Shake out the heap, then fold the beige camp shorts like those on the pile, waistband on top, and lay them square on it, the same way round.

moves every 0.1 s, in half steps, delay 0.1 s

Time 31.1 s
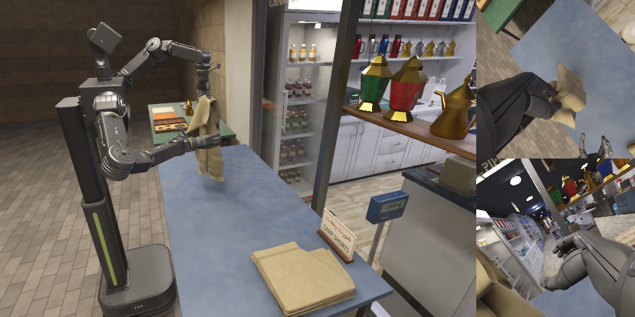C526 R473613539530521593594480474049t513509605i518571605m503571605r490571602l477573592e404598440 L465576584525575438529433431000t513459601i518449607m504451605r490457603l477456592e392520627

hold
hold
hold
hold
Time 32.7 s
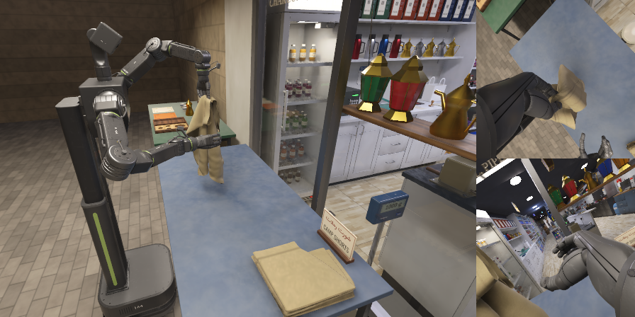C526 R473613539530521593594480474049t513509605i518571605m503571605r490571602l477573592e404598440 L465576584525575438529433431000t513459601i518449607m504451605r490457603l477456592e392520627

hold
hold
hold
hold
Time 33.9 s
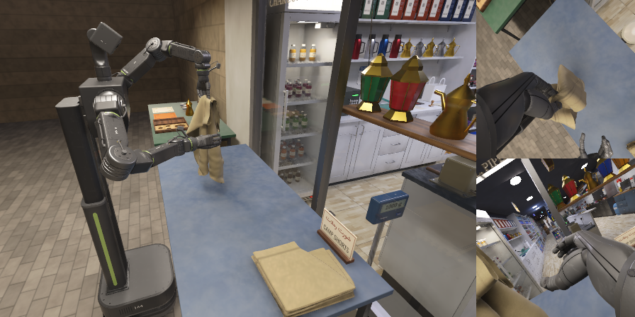C526 R473613539530521593594480474049t513509605i518571605m503571605r490571602l477573592e404598440 L465576584525575438529433431000t513459601i518449607m504451605r490457603l477456592e392520627

hold
hold
hold
hold
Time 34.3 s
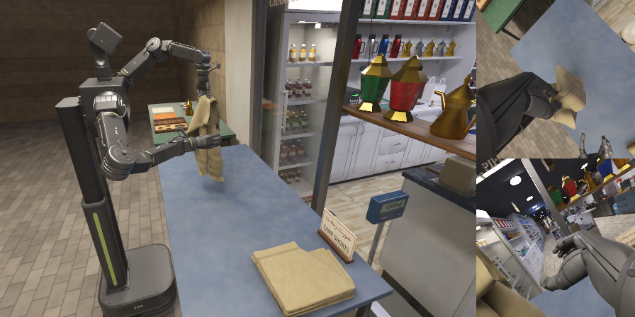C526 R473613539530521593594480474049t513509605i518571605m503571605r490571602l477573592e404598440 L465576584525575438529433431000t513459601i518449607m504451605r490457603l477456592e392520627

hold
hold
hold
hold
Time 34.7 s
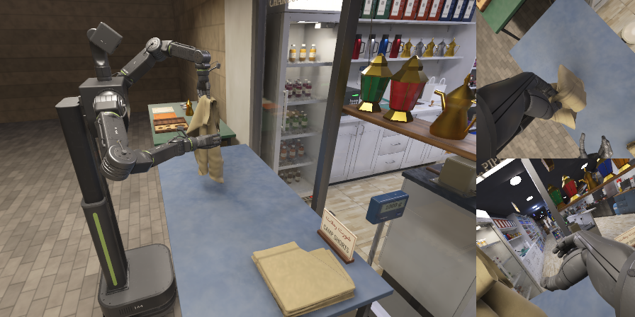C526 R473613539530521593594480474049t513509605i518571605m503571605r490571602l477573592e404598440 L465576584525575438529433431000t513459601i518449607m504451605r490457603l477456592e392520627

hold
hold
hold
hold
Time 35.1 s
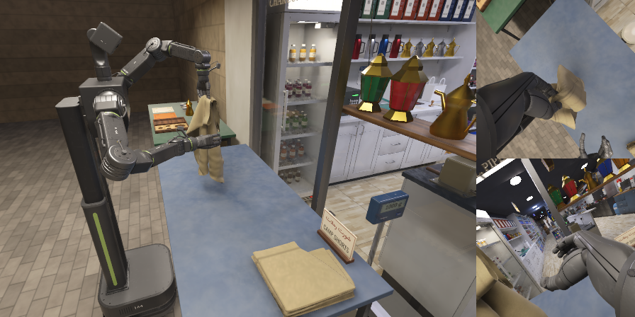C526 R473613539530521593594480474049t513509605i518571605m503571605r490571602l477573592e404598440 L465576584525575438529433431000t513459601i518449607m504451605r490457603l477456592e392520627

hold
hold
hold
hold
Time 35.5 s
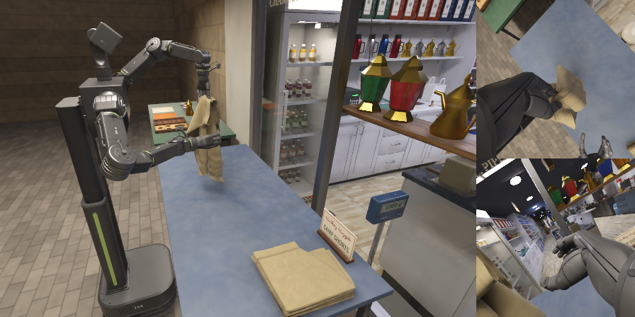C526 R473613539530521593594480474049t513509605i518571605m503571605r490571602l477573592e404598440 L465576584525575438529433431000t513459602i518449607m504451605r490457603l477456592e392520627

hold
hold
hold
hold
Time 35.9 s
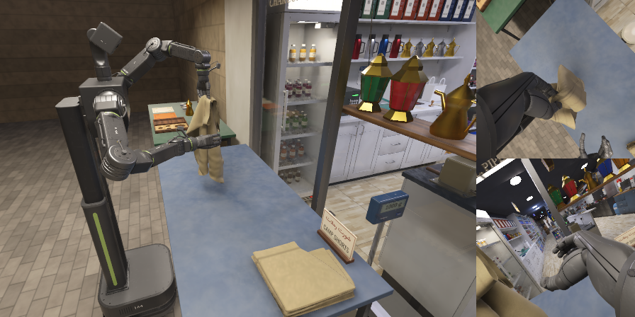C526 R473613539530521593594480474049t513509605i518571605m503571605r490571602l477573592e404598440 L465576584525575438529433431000t513459602i518449607m504451605r490457603l477456592e392520627

R495478509499490504500
R491456518497478508500t500501500l500499500e515466493
R489442526497470509500t500501500i500499500m500499500e522454491
R487438529495466509500t500501500i500500499m500499500r500499500e524454494
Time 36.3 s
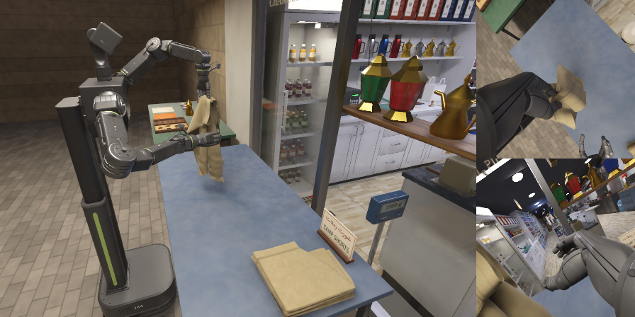C526 R472609541524522594596482480049t513509605i518571605m503571605r490571602l477572592e405596439 L465576584525575438529433431000t513459602i518449607m504451605r490457603l477456592e392520627

R487440531494464511500i500499500e529450498
R486444533496464511500 L495496502
R486452533496464511500m500499500
R487460536496464511500r500499500l500499500
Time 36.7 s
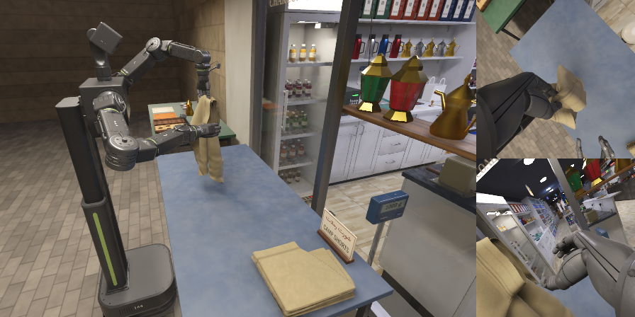C526 R470601546504526597599488499048t513509605i517570605m503570605r490570602l477572592e409588439 L465576584525575438529433431000t513459602i518449607m504451605r490457603l477456592e392520627

R488470534497464509500i500499500
R488478534497466509500
R488484532497476508500
R488490534
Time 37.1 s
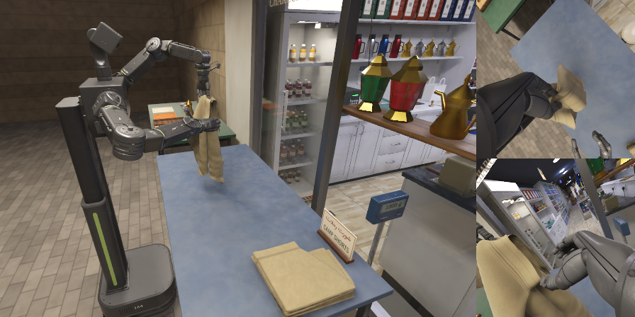C526 R468597552484527595598494518047t513509605i517569605m503569605r490569602l477570592e415580441 L465576584525575438529433431000t513459602i518449607m504451605r490457603l477456592e392520627

R486498540499494502500
R484502545
R484506550
R485510552
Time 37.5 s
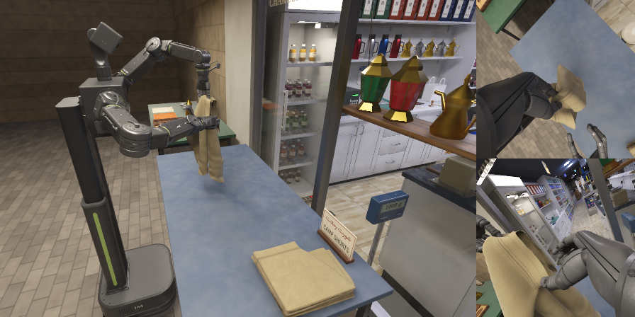C526 R466596557480527594597495522047t513509605i517569605m503569605r490569602l477570592e420579444 L465576584525575438529433431000t513459602i518449607m504451605r490457603l477456592e392520627

R487518553
R487522555
R489520543
hold
